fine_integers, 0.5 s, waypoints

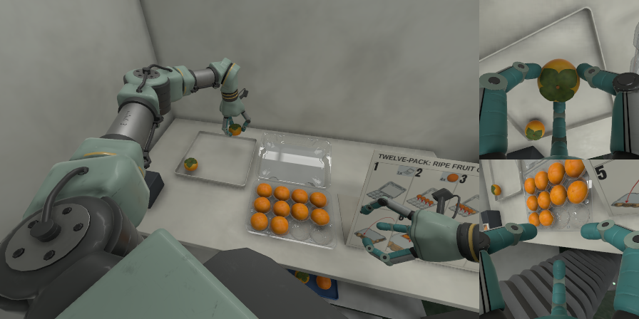R 442 -54 184, 12 68 -72, -25 -68 -69, 59, tips 0 -38 139, 33 19 139, -32 19 139. L 600 485 117, 12 -2 -99, 52 -85 8, 50, tips 0 33 147, 29 -17 146, -28 -16 146. Base. Head 39 46. Camera 90 52 624, 54 43 -72, 62 -78 0
44224,-5395,18433,-23505,3566,-174,5902,0,-3781,13933,3257,1864,13945,-3213,1873,13948,59995,48530,11746,29706,8397,1765,4965,0,3296,14673,2853,-1656,14625,-2830,-1606,14640,0,0,0,6742,7986

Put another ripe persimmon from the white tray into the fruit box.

44965,-4881,19562,-20205,1732,-237,5819,0,-3803,13940,3245,1866,13952,-3253,1826,13938,54240,29204,16234,23891,9234,-2526,3463,0,2787,14572,2252,-1339,14476,-2233,-1229,14479,-1,4,-3,6725,7984
